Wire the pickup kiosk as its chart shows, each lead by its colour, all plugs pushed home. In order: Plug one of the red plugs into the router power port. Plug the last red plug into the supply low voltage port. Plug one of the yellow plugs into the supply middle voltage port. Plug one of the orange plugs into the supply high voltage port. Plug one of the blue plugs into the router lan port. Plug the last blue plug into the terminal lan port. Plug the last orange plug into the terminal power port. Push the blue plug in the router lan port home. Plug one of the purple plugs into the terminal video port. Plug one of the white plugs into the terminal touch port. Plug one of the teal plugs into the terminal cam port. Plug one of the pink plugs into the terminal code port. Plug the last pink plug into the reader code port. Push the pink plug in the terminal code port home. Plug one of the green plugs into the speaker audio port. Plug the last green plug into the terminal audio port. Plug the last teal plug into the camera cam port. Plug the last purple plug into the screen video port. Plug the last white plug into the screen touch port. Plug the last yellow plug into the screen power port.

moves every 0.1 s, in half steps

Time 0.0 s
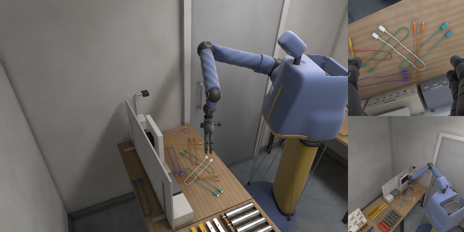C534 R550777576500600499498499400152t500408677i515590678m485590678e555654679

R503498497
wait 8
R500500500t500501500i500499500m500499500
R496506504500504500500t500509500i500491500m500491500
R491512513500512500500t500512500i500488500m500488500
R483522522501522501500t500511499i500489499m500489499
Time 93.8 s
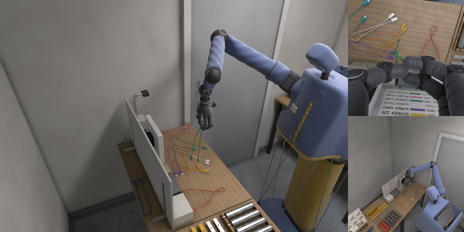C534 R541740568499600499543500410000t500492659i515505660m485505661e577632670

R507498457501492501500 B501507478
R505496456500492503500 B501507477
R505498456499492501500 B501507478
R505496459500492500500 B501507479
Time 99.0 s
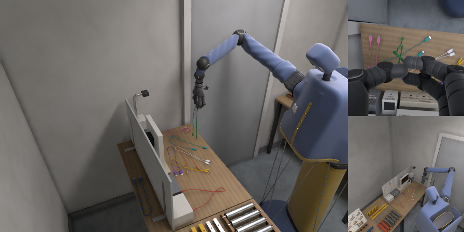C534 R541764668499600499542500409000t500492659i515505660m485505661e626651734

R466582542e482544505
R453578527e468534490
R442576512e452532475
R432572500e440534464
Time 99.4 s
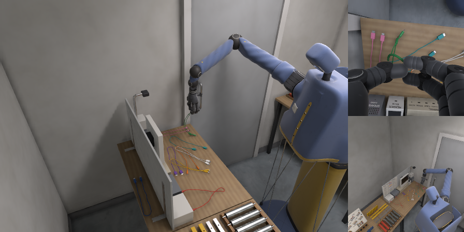C534 R531782675499600499542500409000t500492659i515505660m485505661e618658731

R428570493e437534459
R426570489e436538455
R426568489e437538450
R427566490e437542447
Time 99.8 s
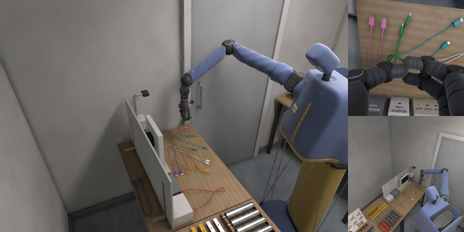C534 R515798674499600499542500409000t500492659i515505660m485505661e604665721

R427566490e437546445
R427568487e438554443
R426568486
R424568488e444582443
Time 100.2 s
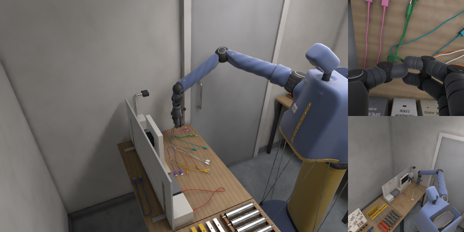C534 R499814673500600499542500409000t500492659i515505660m485505661e591675709

R423566486e450608448
R426570489e452610445
R427570490
R427570487
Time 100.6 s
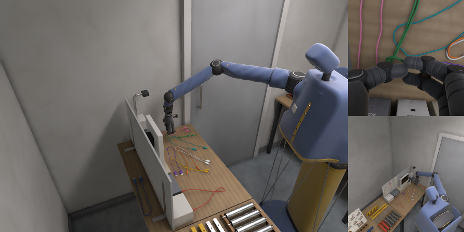C534 R481831671500600499542499409000t500492659i515505660m485505661e581694696

R426566486
R430564487
R439558490
R459542492
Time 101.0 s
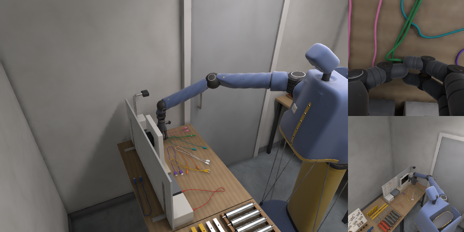C534 R467846669500600499542499409000t500492659i515505660m485505661e571711673

R479526494
R493508496
R500500497
hold
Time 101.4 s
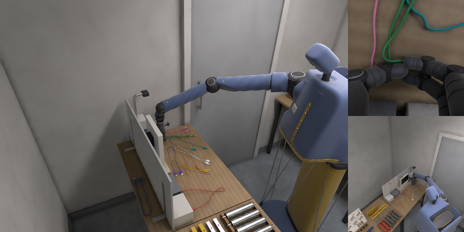C534 R465848669499600499542500409000t500492659i515505660m485505661e569716667

hold
hold
hold
hold
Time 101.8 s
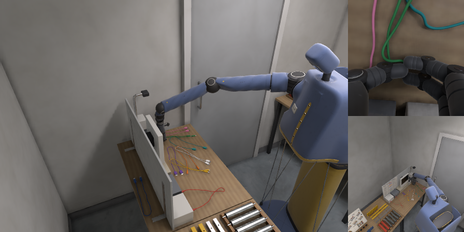C534 R464848668498600499542500409000t500492659i515505660m485505661e569716667

hold
Rt500507495i500495497m500493496
Rt500501497i500501499m500500498
Rt500492499i500510500m500510499
Rt500486501i500516501m500516500
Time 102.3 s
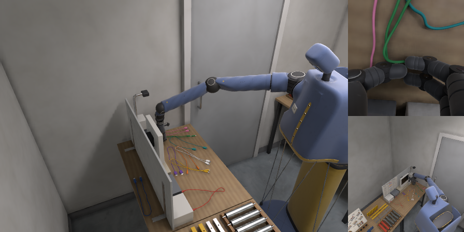C534 R464848669498600499542500409000t500488658i515510659m485510659e569716667

Rt500486501i500515501m500515501
Rt500492500i500508500
Ri500503500
hold
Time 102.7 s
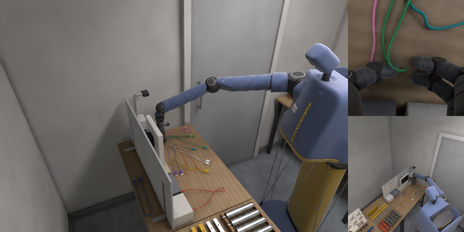C534 R464848669498600499542500409022t500477658i515521660m485521661e569716667

hold
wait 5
R507492498
R507474498500498500500
R508452497500492500500
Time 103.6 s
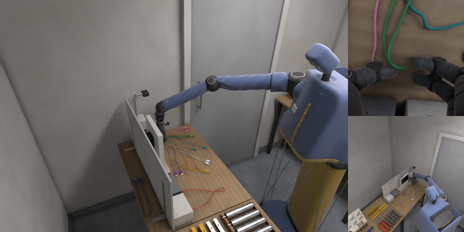C534 R464845668498600499544500410022t500476658i515521660m485521661e570714668

R516430485500478500500e504462522
R527424471500464500500
R542442452499454499500
R550470437500450497500
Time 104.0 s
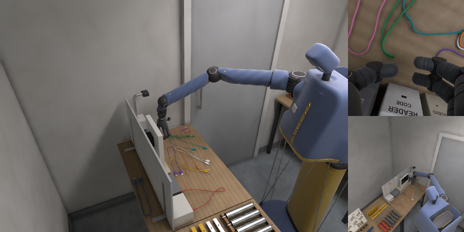C534 R469833663498600499563500422022t500476658i515521660m485521660e572701679

R552490431500448497500
R551496433500446500500e505494515
R550498437499446499500
R550496440499446499500
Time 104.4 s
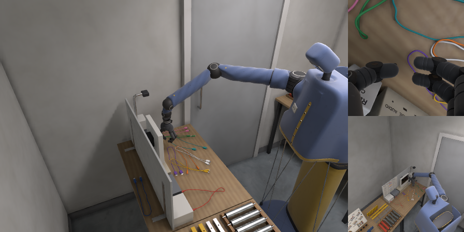C534 R480832647499600498590500457022t500477658i515521660m485522660e574695684

R547496437499444499500
R546496439500442500500e498496493
R546498441501442499500e496504496
R544498443500444497500
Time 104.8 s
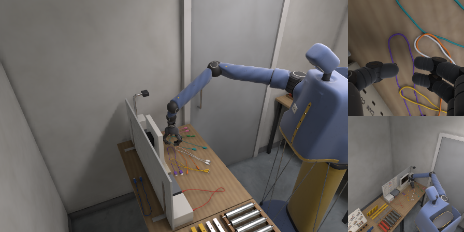C534 R489832636499600499600501494022t500477658i515521660m485522660e575692684

R542496443499444499500
R543496442500442500500
R546496441500442500500e495506490
R546496441499442499500e495510490
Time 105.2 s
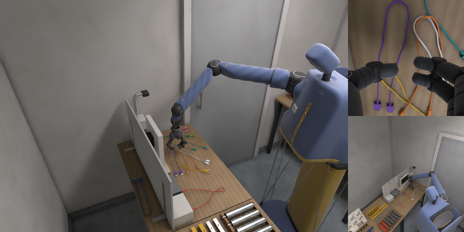C534 R498832624500600499593500536022t500477658i515521660m485522660e574689682

R544498443499444499500
R544498440500444500500
R547498440501444499500
R546496439501444499500
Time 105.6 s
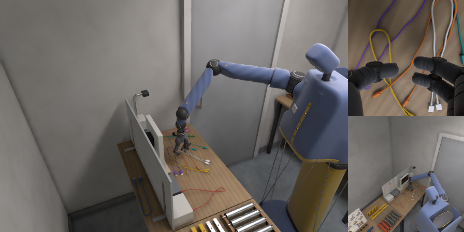C534 R507832611501600499570500571022t500477658i515521660m485522660e572687678

R545496436500446500500
R550498434499448499500
R552498431499448499500e491512478
R552496431500450500500e491516478
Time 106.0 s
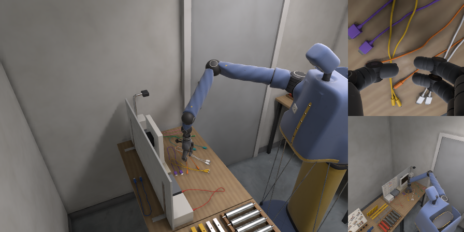C534 R517832597502600499536500593022t500477658i515521660m485522660e570684672

R552498431500456500500e489506468
R550498434500464500500e487498455
R538498450501476499500
R523496469500486500500
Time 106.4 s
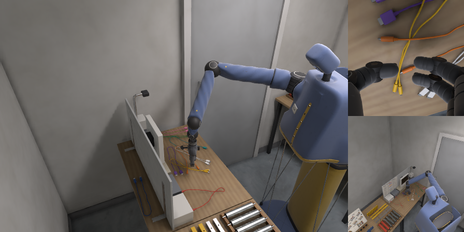C534 R527832584502600501509499600022t500477658i515521660m485522660e568684664

R512496487499494499500
hold
hold
R501498499500500500500
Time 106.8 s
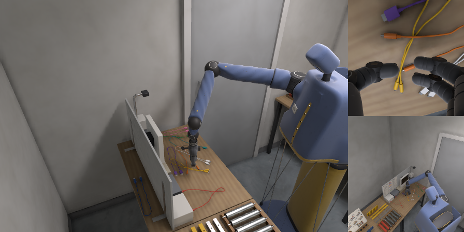C534 R528832583502600500507500600022t500477658i515521660m485522660e568684664

R501500499t500502500m500499499
R503510497t500504499i500498499m500497499
R503522497t500501500i500500501m500499500
R503542497t500503499i500498499m500498499
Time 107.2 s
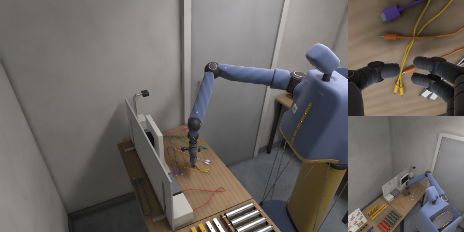C534 R528836583502600500507500600019t500479658i515521660m485520660e567686663

R501556499t500505498i500496498m500497498
R501558499t500506498i500495498m500495498
R503550497t500505498i500496499
R501534499t500496502i500501502m500502502
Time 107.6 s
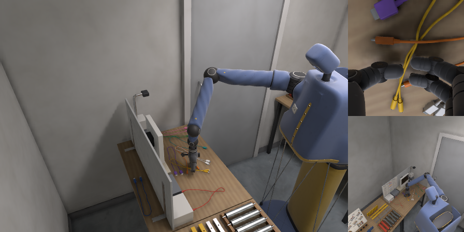C534 R528848583503600500507500600008t500485656i515516658m485516658e566694660

R503520500
R503506500
R503500497
Ri500501500
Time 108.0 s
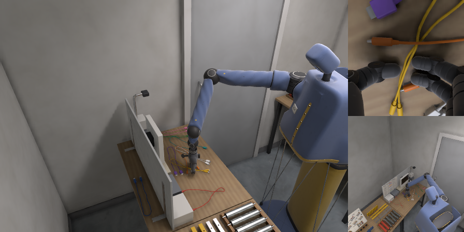C534 R528850583502600500507500600016t500480658i515518660m485519660e566696660

hold
Ri500501500
hold
R501498501
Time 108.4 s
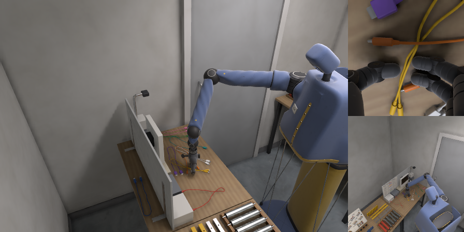C534 R528850583502600500507500600017t500479658i515519660m485519660e566696660

hold
hold
R501498499i500501501
R501500499
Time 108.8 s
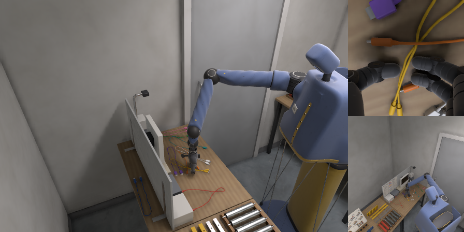C534 R528850583502600500507500600017t500479658i515519660m485519660e566696660

R501502499
R501498499
hold
hold
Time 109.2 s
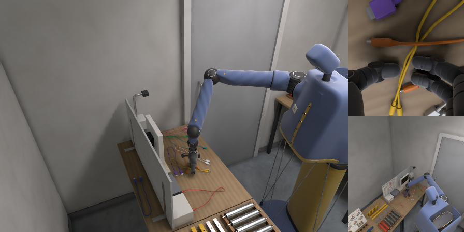C534 R528850583502600500507500600017t500479658i515519660m485519660e566697660

hold
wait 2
Rt500505500i500496501m500495500
hold
R501500499i500495500m500495500
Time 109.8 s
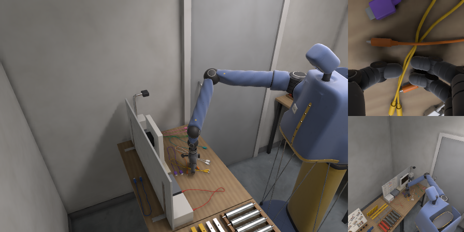C534 R528850583502600500507500600009t500483658i515516660m485515660e566696660

Rt500503500i500495500m500495500
Rt500503500i500495500m500495500
Rt500503500i500495500m500495500
Rt500504500i500495500m500495500
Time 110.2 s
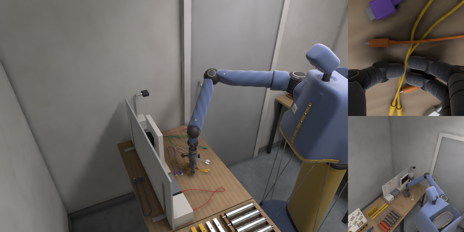C534 R527850583502600500507500600001t500486658i515510660m485510660e566697660

Rt500504500i500495500m500495500
Rt500504500i500495500m500495500
Rt500504500i500495500m500495500
Rt500499500i500495500
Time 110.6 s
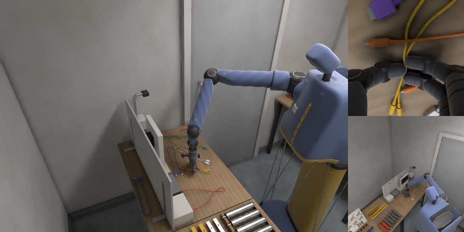C534 R527850583502600500507500600000t500488659i515507661m485506661e566696660

Rt500502498i500498499m500497498
Rt500506497i500496498m500495497
Rt500509495i500495496m500494496
Rm500494496
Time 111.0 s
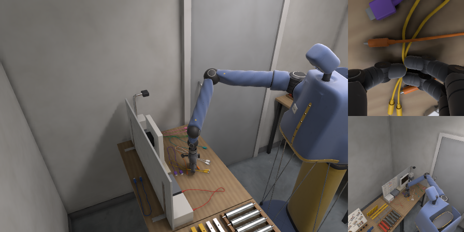C534 R527850583502600500507500600000t500489659i515506660m485505660e566696660

Ri500494497
hold
hold
R501492493i500495497
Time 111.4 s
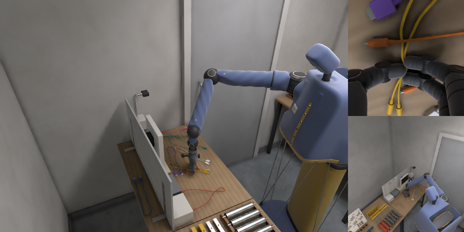C534 R527850583502600500507500600000t500489658i515506660m485505660e566697660

R496484483
R490480466
R484482453
R479488443
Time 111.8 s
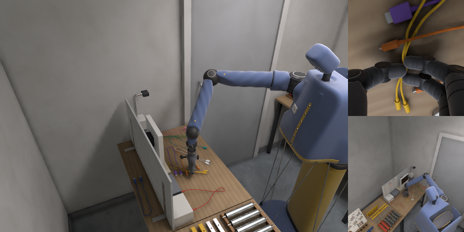C534 R525847575502600500507500600000t500489658i515506660m485505660e565696655

R478494441
R479498440501500501500
R479498443
R481502447
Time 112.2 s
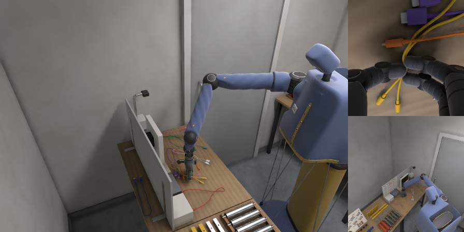C534 R519847563502600500507500600000t500489658i515506660m485505660e563698643

R485506454
R492512471
R497512489
hold
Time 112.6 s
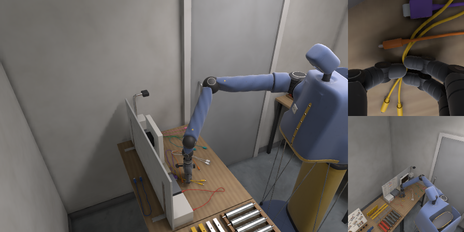C534 R518850558502600500507499600000t500489658i515506660m485505660e562701636

hold
hold
R503498497
hold
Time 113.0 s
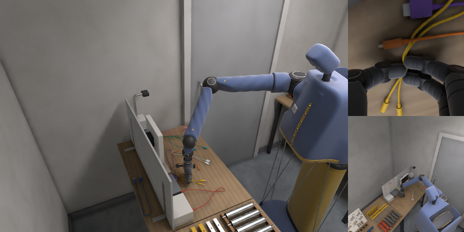C534 R518850558502600500507500600000t500489658i515506660m485505660e562701636

hold
hold
hold
Rt500504497i500499498m500498498
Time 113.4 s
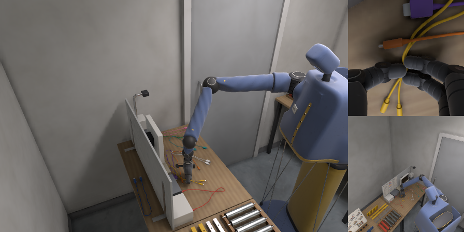C534 R518850558502600500507500600000t500489658i515506660m485505660e562701636

Rt500494499i500509500m500510500
Rt500484501i500519501m500518500
Rt500481503i500520501m500519501
Rt500487502m500515500
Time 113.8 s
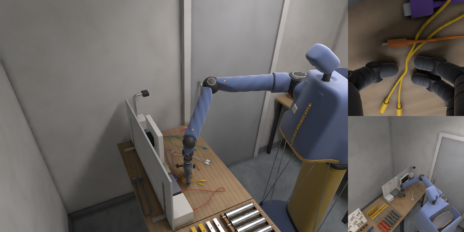C534 R518850558502600500507500600026t500474659i515524660m485522660e562701636

Ri500506500m500508500
Rt500496501
Rm500501500
Rt500498500
Rt500499499
hold
